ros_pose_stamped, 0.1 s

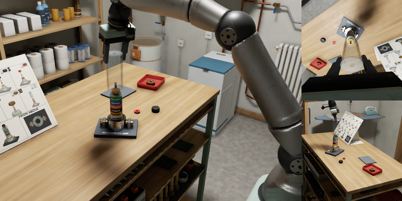R 676 24 298, 24 -9 -97, 37 93 1, 57. Camera 14 778 651, 49 -74 -46, -82 -57 3
pose: {position: {x: 0.6756, y: 0.0243, z: 0.2981}, orientation: {x: 0.189, y: 0.974, z: -0.021, w: 0.127}}
gripper: {position: 0.0571}

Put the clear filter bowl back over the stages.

pose: {position: {x: 0.6754, y: 0.0243, z: 0.2649}, orientation: {x: 0.188, y: 0.974, z: -0.023, w: 0.127}}
gripper: {position: 0.0472}
